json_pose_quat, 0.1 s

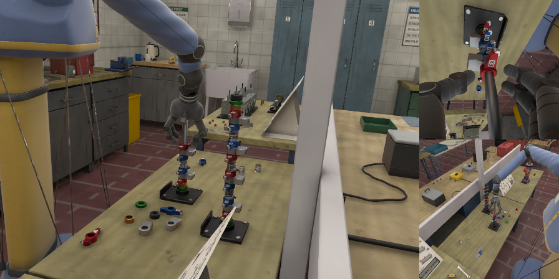R 589 -323 232, -6 45 -89, -98 13 14, 45, tips 0 -35 177, 15 33 178, -15 33 178. Base. Camera 651 -1613 602, 2 96 -28, 100 -1 6
{"arm": {"position": [0.589, -0.323, 0.232], "rotation": [0.125, -0.628, 0.742, 0.199], "gripper": 0.045, "thumb": [0.000, -0.035, 0.177], "index": [0.015, 0.033, 0.178], "middle": [-0.015, 0.033, 0.178]}, "base": [0.000, 0.000, 0.000]}

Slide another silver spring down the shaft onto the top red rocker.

{"arm": {"position": [0.584, -0.370, 0.244], "rotation": [0.115, -0.631, 0.745, 0.181], "index": [0.015, 0.034, 0.178]}}
